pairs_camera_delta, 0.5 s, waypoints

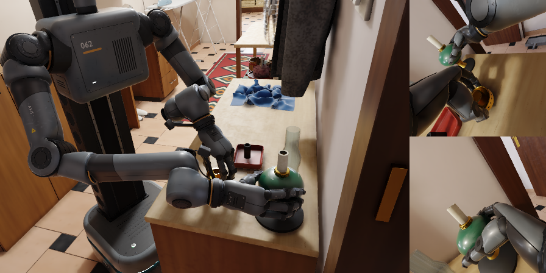R 170 113 663, 79 -13 60, 60 34 -72, 96, tips 17 -9 123, 29 104 124, 6 105 125, -17 99 121. L 35 106 816, 8 85 51, -63 -35 69, 53, tips 17 -10 124, 27 -79 124, 6 -79 124, -13 -40 65. Base. Camera 549, -8 -85 -52

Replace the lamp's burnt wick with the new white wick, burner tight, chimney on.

R: position x=+1 y=+1 z=+0 rotation rx=+0.3 ry=+0.0 rz=+0.2 grip=-14 thumb thumb_x=+2 thumb_y=+24 thumb_z=+4 index index_x=+6 index_y=-13 index_z=+3 middle middle_x=-6 middle_y=-15 middle_z=+1 ring ring_x=+0 ring_y=+0 ring_z=+0 | L: position x=+0 y=-12 z=-8 rotation rx=+0.1 ry=-0.1 rz=+0.1 grip=-16 thumb thumb_x=+2 thumb_y=-30 thumb_z=-6 index index_x=-1 index_y=+14 index_z=-2 middle middle_x=+0 middle_y=+16 middle_z=-4 ring ring_x=+0 ring_y=+0 ring_z=-5 | base forward=+0 left=+0 turn_left=+0.0
